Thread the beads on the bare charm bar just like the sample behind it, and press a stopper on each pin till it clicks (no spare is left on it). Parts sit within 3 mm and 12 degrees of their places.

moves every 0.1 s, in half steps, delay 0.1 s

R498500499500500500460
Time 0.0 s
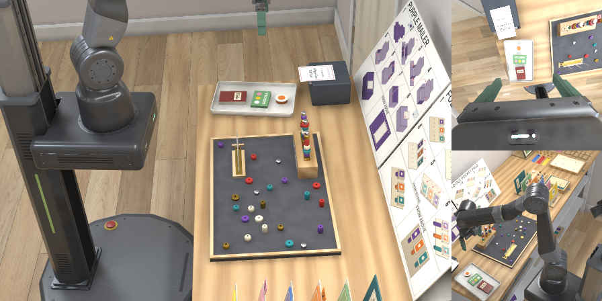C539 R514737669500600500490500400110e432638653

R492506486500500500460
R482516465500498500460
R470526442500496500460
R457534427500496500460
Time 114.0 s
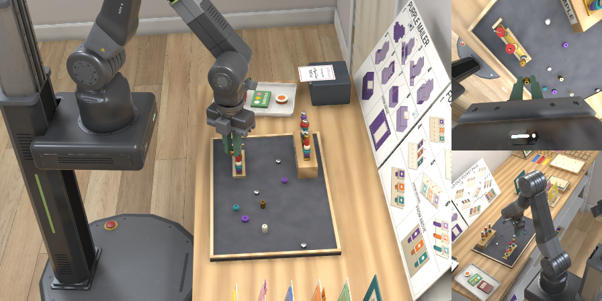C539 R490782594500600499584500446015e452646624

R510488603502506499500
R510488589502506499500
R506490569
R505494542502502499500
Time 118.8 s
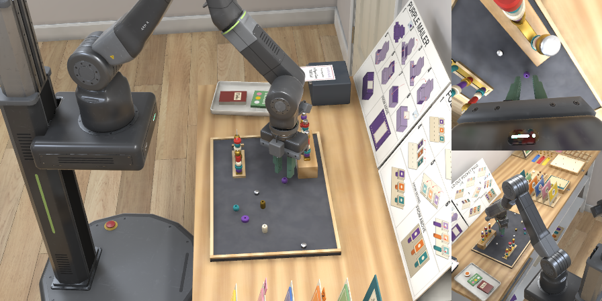C539 R521798588500600500581500442025e477665619

hold
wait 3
R499516502
R499532502
R498532501
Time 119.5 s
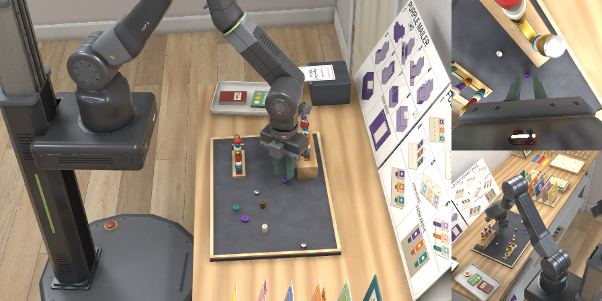C539 R521801588500600500581501441025e478665619

R498522501
R498512501
hold
hold
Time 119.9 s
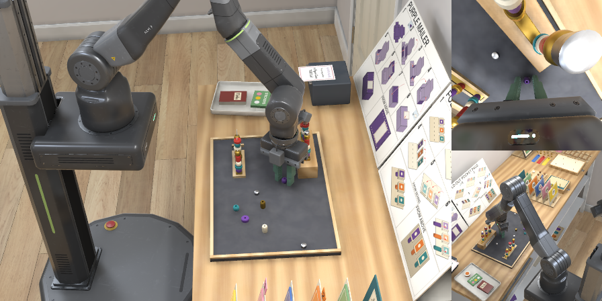C539 R521805588500600500581500442025e481669618

R498498501500500500475
hold
hold
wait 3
R499494502
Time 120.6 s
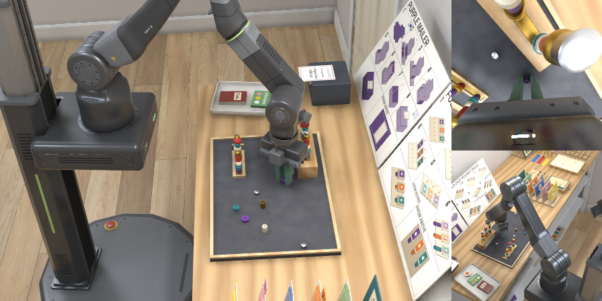C539 R521805588500600500581501442014e481669618

R497474503
R493452506
R477438523
R460436542
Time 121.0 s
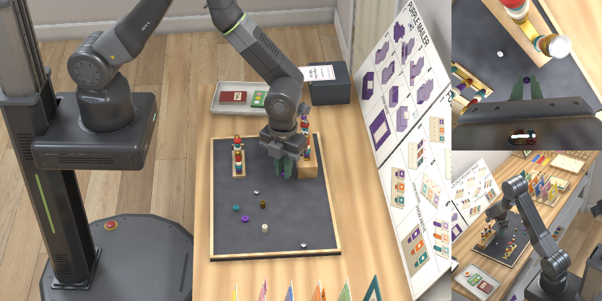C539 R520798589500600500581500441014e478665619

R447446558
R441458566500500500500
R438464569
R436466569
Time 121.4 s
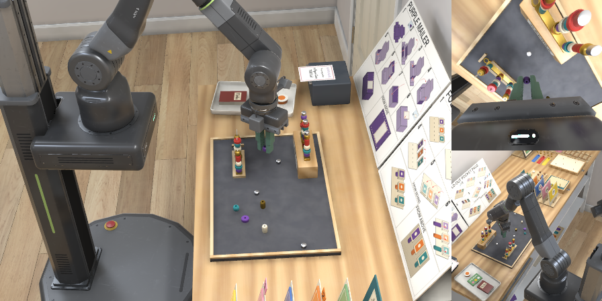C539 R509787602500600500581500442014e465653627

R438470567
R442474562
R453478548
R466484534
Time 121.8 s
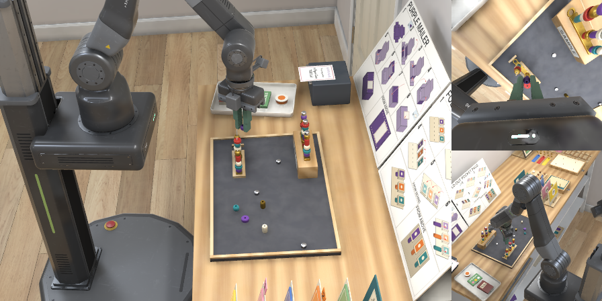C539 R495781616500600500581500441014e452645636

R482492519
hold
hold
hold
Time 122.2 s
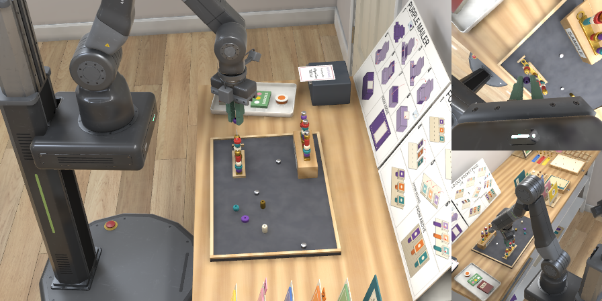C539 R492780619500600500581500441014e447643639

hold
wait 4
R498514499
R498528499
R498530499
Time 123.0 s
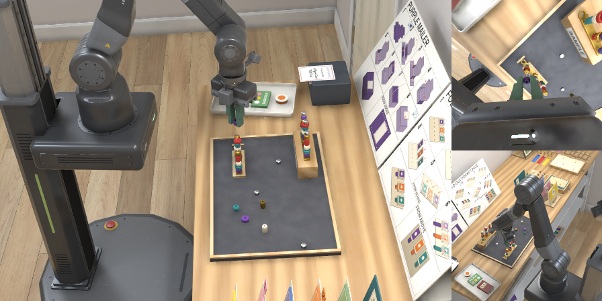C539 R492782619500600500581500442014e449643638

R498524501
R498524501
R500528500
R500518500
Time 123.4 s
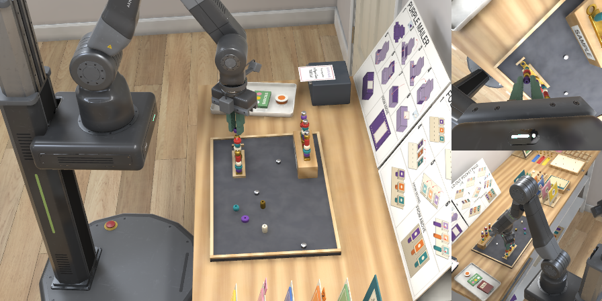C539 R492788619500600500581500442014e455646638

hold
hold
R498498501500500500510
R498498501500500500508
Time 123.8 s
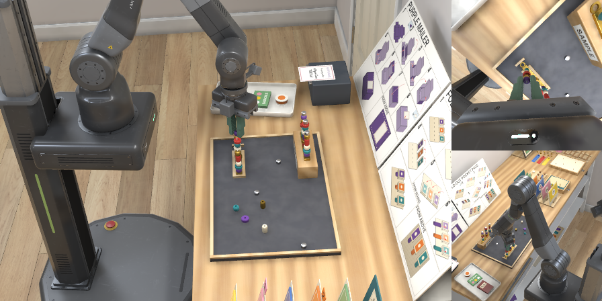C539 R492790619500600500581500441014e457648638

hold
hold
R500496500
R500476500
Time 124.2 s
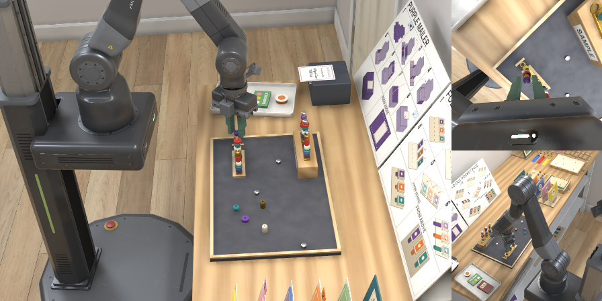C539 R492790619500600500581500441022e457647638

R499454496
R501446481
R508452462
R516472438
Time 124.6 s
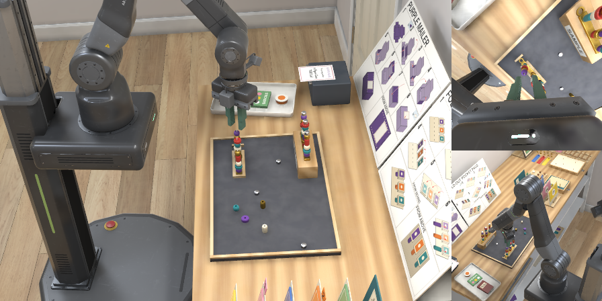C539 R493780616500600500581500441022e450644637

R519492420
R523512411
R523524411
R522534413
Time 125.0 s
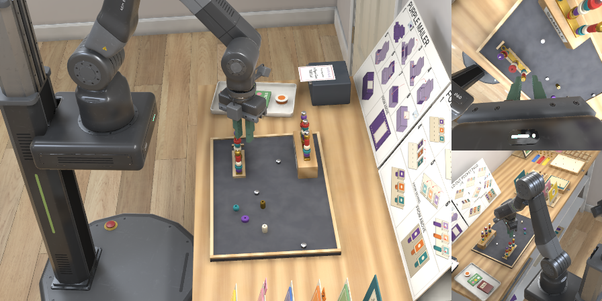C539 R498780598500600501581501442022e452645629

R519542418
R517554433
R511560449
R507554471
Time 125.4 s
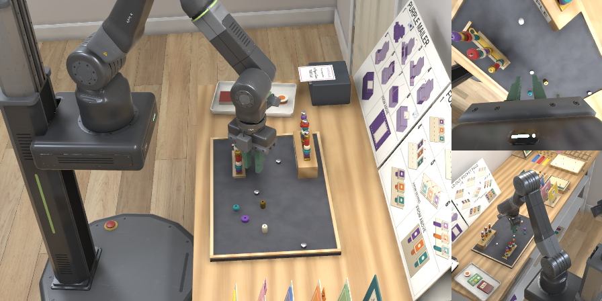C539 R502791581500600501581501442022e463654617

R501542489
R499522498
R498506501
hold
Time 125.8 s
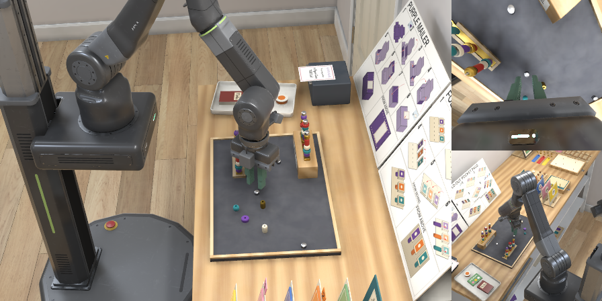C539 R503798578500600500581500442022e469660612

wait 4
R499498502
hold
hold
hold
R498516501
R500534500
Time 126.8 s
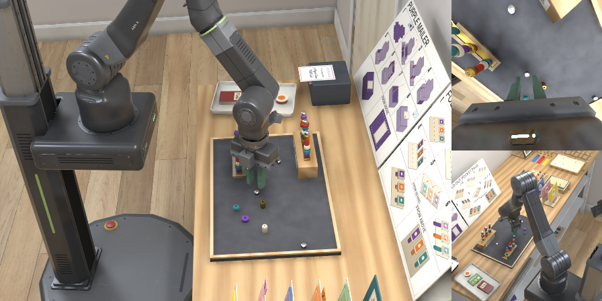C539 R503798579500600500581500441022e469660612

R500534500
R499524502
R499512502
R498502501
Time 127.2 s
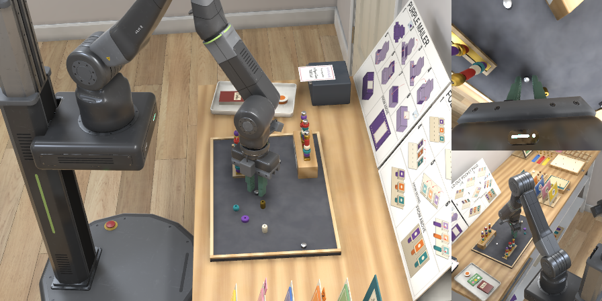C539 R503805578500600500581501442022e473665610

R498498501
hold
R499498502500500500478
hold
hold
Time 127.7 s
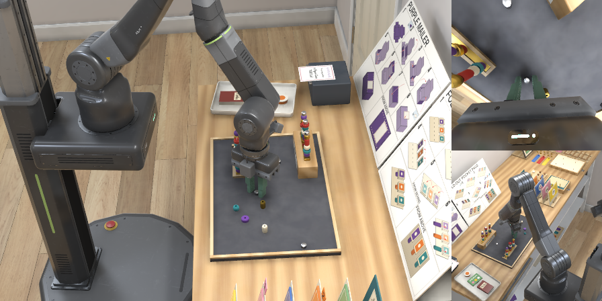C539 R503806578500600500581500441022e474665610

hold
R498494501
R497470503
R494442510
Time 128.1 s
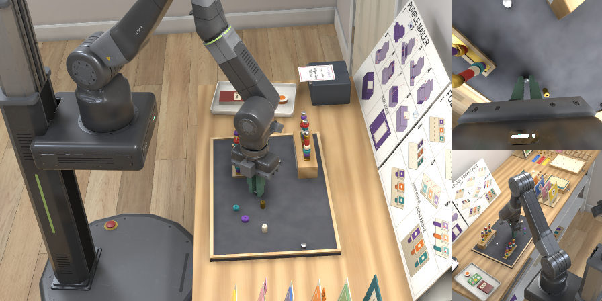C539 R503805578500600500581500442011e474665610

R484424531
R471420554
R463428568
R462440573
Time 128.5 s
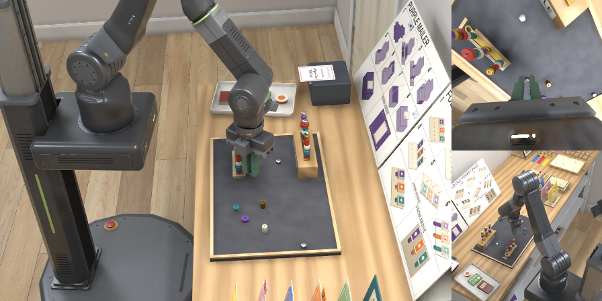C539 R500790585500600500581500441011e462654618

R467456563
R475470544
R485484523
hold
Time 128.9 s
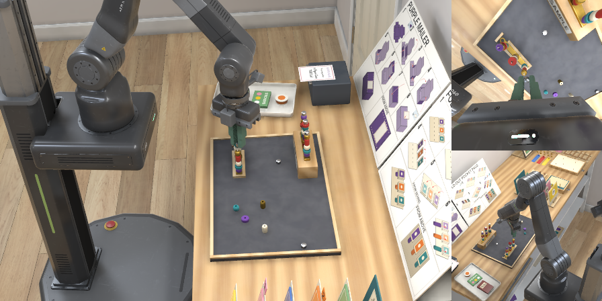C539 R493780598500600500581500442011e451645628

hold
hold
hold
hold
R501516502
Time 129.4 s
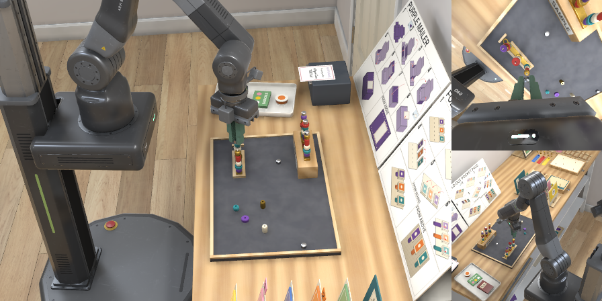C539 R492780599500600500581500441011e450644628

R501530502
R501530502
R499520502
R498510501
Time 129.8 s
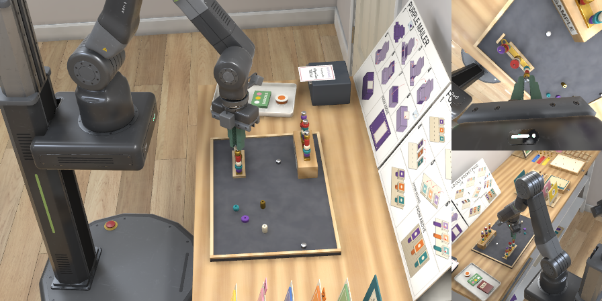C539 R493785599500600500581501442011e454647627

R498502501
hold
hold
R498500501500500500510
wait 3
